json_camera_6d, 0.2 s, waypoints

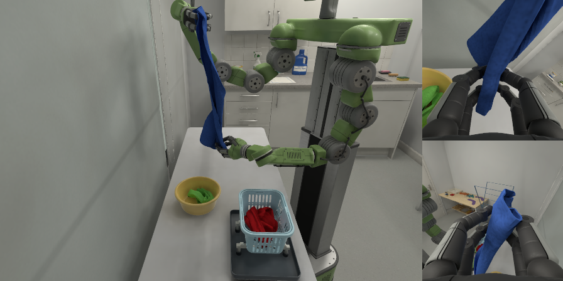R -24 -419 877, 41 55 -73, -90 14 -40, 0, tips 19 -5 147, 18 9 148, -18 8 148, -18 -6 148. L 45 22 1150, -64 -15 75, 56 -77 32, 0, tips 19 5 147, 18 -8 148, -18 -4 144, -18 7 149. Base. Camera 821, -2 -89 -45
{"right": {"position": [-0.024, -0.419, 0.877], "rotation": [0.122, -0.823, -0.555, -0.904, 0.139, -0.404], "gripper": 0.000, "thumb": [0.019, -0.005, 0.147], "index": [0.018, 0.009, 0.148], "middle": [-0.018, 0.008, 0.148], "ring": [-0.018, -0.006, 0.148]}, "left": {"position": [0.045, 0.022, 1.150], "rotation": [-0.530, -0.622, -0.577, 0.556, -0.768, 0.317], "gripper": 0.000, "thumb": [0.019, 0.005, 0.147], "index": [0.018, -0.008, 0.148], "middle": [-0.018, -0.004, 0.144], "ring": [-0.018, 0.007, 0.149]}, "base": [0.000, 0.000, 0.000]}

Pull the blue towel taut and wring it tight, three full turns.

{"right": {"position": [-0.052, -0.391, 0.866], "rotation": [-0.090, -0.597, -0.797, -0.970, -0.128, 0.205], "gripper": 0.000, "thumb": [0.019, 0.034, 0.116], "index": [0.018, -0.042, 0.101], "middle": [-0.018, -0.047, 0.098], "ring": [-0.018, 0.046, 0.098]}, "left": {"position": [-0.031, 0.073, 1.119], "rotation": [-0.333, -0.789, -0.516, 0.269, -0.604, 0.750], "gripper": 0.000, "thumb": [0.018, -0.032, 0.118], "index": [0.018, 0.044, 0.100], "middle": [-0.018, 0.041, 0.104], "ring": [-0.018, -0.045, 0.099]}, "base": [0.000, 0.000, 0.000]}
